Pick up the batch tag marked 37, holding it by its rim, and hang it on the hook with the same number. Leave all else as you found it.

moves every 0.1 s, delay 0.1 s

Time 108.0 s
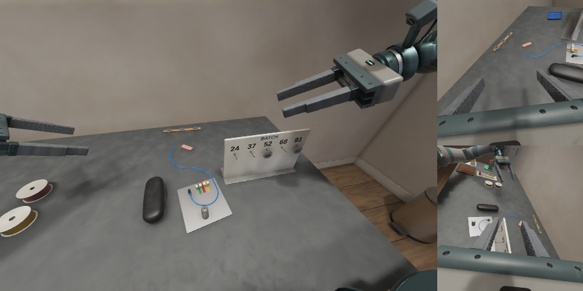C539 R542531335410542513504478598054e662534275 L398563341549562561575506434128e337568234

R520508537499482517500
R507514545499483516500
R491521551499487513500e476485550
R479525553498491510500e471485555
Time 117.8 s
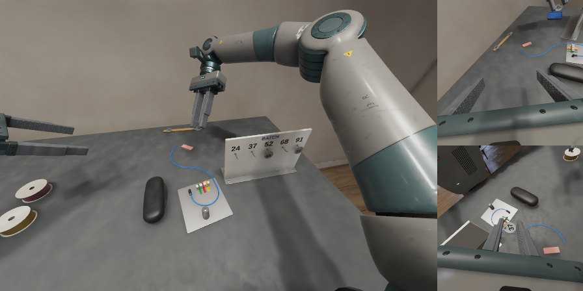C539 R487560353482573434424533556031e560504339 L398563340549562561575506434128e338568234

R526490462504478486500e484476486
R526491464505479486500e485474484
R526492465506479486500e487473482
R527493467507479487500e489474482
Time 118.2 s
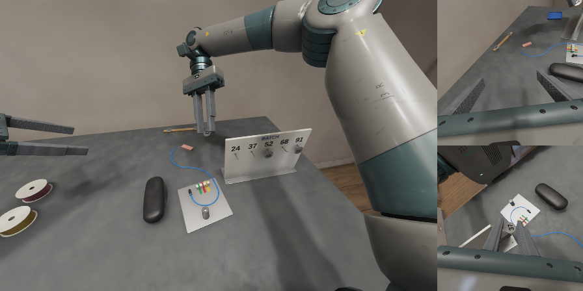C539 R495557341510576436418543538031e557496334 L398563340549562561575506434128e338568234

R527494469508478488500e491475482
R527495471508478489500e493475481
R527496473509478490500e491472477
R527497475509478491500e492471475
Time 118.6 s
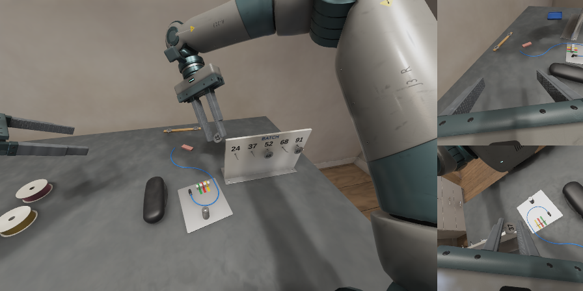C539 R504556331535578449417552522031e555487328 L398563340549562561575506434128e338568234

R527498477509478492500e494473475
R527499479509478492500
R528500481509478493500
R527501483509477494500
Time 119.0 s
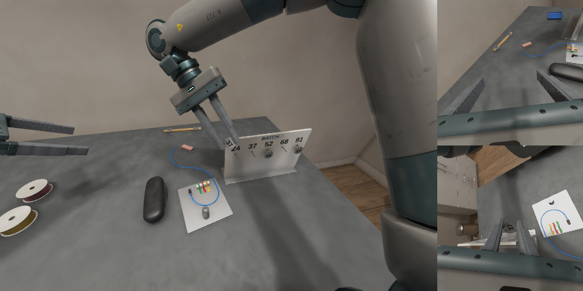C539 R512556324553578468419558507031e553477319 L398563340549562561575506434128e338568234

R527502485509477495500
R527502488509477495500e505483482
R527504490508477496500e506485483
R527505492508476496500e508487485
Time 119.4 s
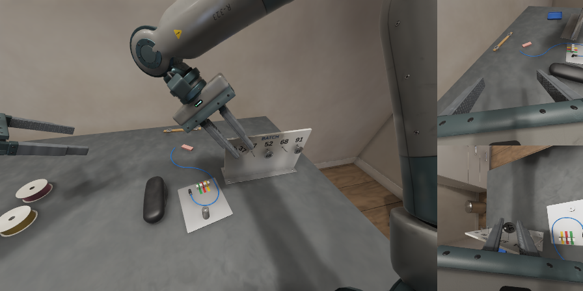C539 R521557319564577492423563493031e555471313 L398563341549562561575506434128e338568234

R527506494507476497500e511489488
R527507496506476497500e513491490
R527507498505476498500e515493492
R527509501505475497500e517496495
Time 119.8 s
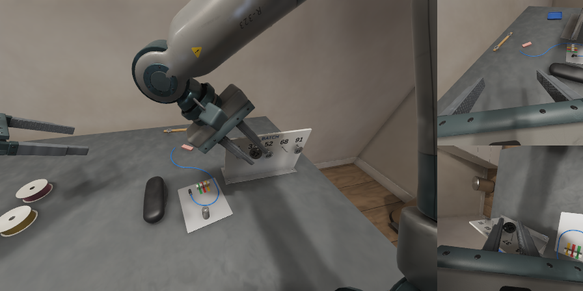C539 R529559317565574516430567477031e558467308 L398563341549562561575506434128e338568234

R526509503504476498500e519498497
R522509503503479498500
R518507503502484499500
R511504502501490499500
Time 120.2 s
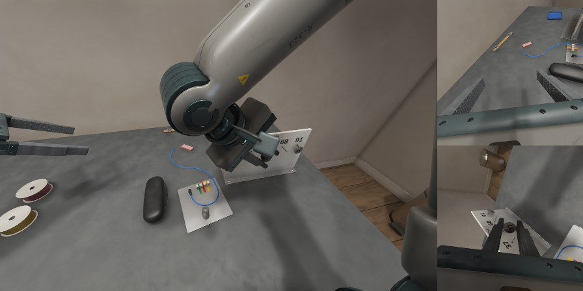C539 R537562318560571536439570463031e564465307 L398563341549562561575506434128e338568234

hold
hold
hold
R500504502
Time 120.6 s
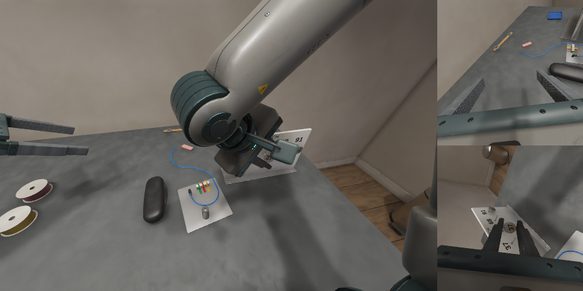C539 R539563319558570540442571460031e567466307 L398563341549562561575506434128e338568234

R498509506
R494516512
R491520515e484513516
R490522517500499500500
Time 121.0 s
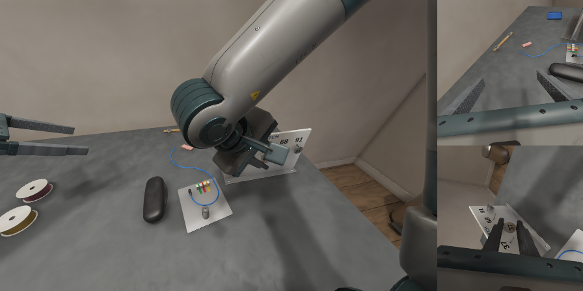C539 R537566322559570540442571460031e565468309 L398563341549562561575506434128e338568234

R491522517
R492519515
R494516512
R496511508
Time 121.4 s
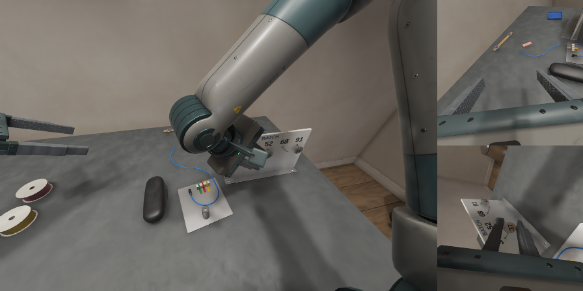C539 R534573327559570540443571459031e560472315 L398563341549562561575506434128e338568234

R497507505
hold
hold
hold
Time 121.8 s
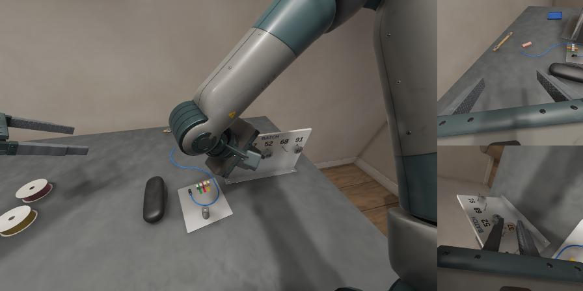C539 R533575329558570541443571459031e558475318 L398563341549562561575506434128e338568234

hold
R502502501
R502503503
R502504504
R501504504
R500504504502500501500
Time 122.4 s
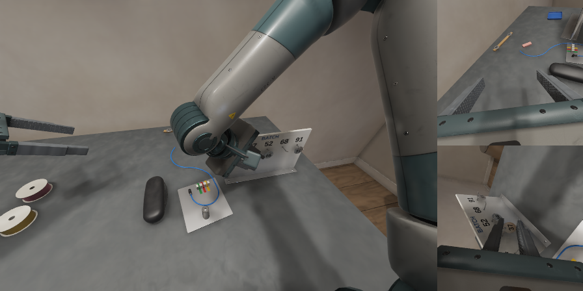C539 R533576330558570541443571459031e558476318 L398563341549562561575506434128e338568234

R500503505504500501500
R500502505506499501500
R500501506506499501500e492498498
R500501506506500502500
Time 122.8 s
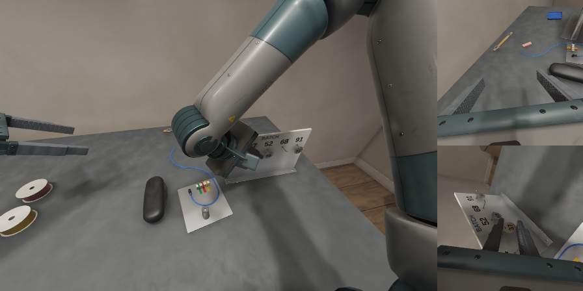C539 R533578332558569544442572462031e557476319 L398563341549562561575506434128e338568234

R500500505506500502500
R500500503
hold
hold
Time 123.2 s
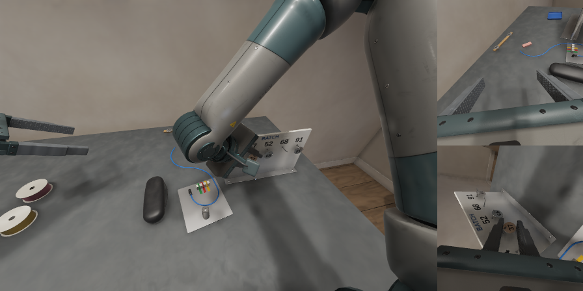C539 R533578334557567548441573466031e555476318 L398563341549562561575506434128e338568234

hold
R501500500500500500517
hold
hold
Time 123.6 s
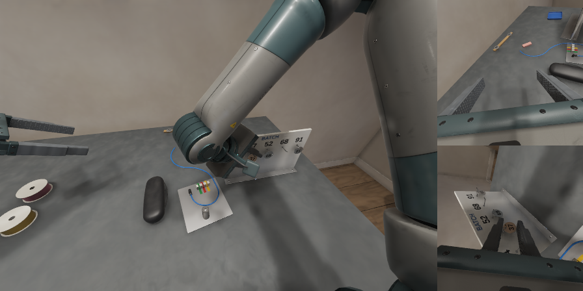C539 R533578334556567548441574466047e555476318 L398563341549562561575506434128e338568234

R501499499
hold
hold
R500498497
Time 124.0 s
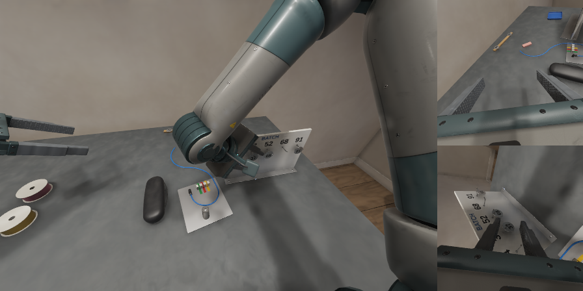C539 R533578334557567548441574466048e555476318 L398563341549562561575506434128e338568234

R499496494
R497492487
R494486479
R491480468
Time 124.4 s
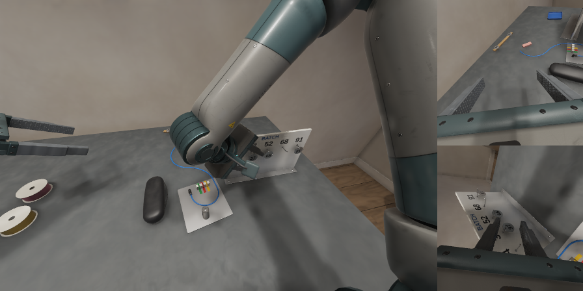C539 R532577332556567548441574466048e554475317 L398563341549562561575506434128e338568234

R488473457e484477471
R489472454e483476468
R491475458e487478470
R495482469
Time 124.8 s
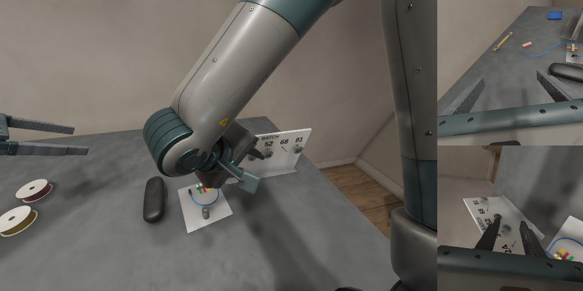C539 R528569319556567549441574466048e550468310 L398563341549562561575506434128e338568234

hold
hold
hold
R501499498
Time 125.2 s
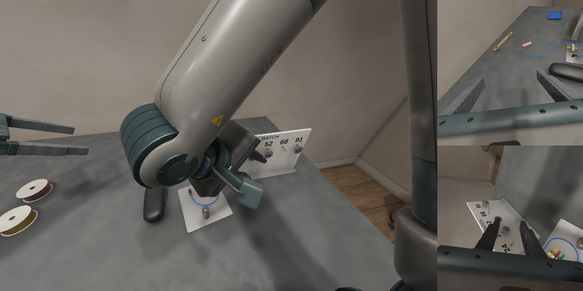C539 R527566313556567548441574466048e548464304 L398563341549562561575506434128e338568235

hold
hold
hold
hold
hold
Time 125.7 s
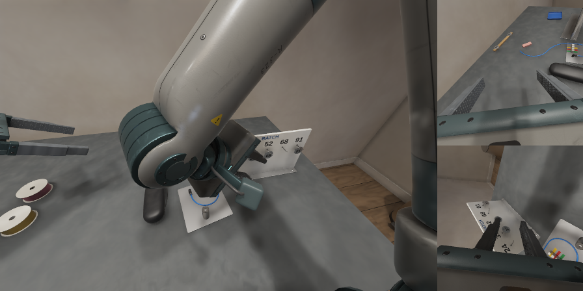C539 R527565313557567548441574466048e548464304 L398563341549562561575506434128e338568235

hold
hold
hold
hold
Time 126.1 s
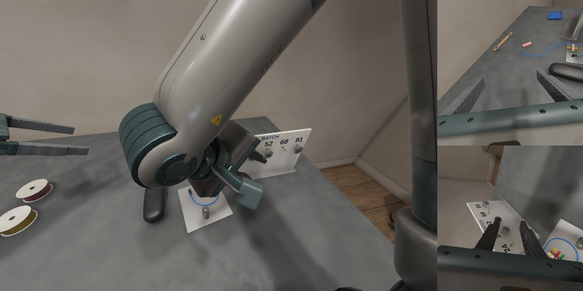C539 R527565313557567548441574466048e548464304 L398563341549562561575506434128e338568235

hold
hold
hold
hold
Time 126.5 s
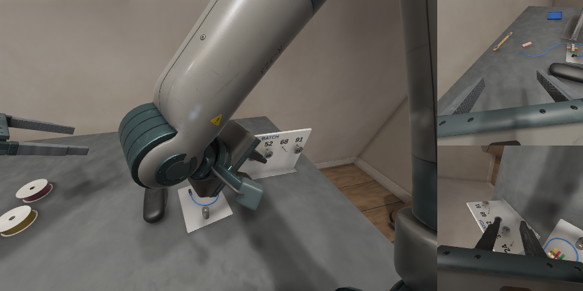C539 R527565313557567548441574466048e548464304 L398563341549562561575506434128e338568235

done
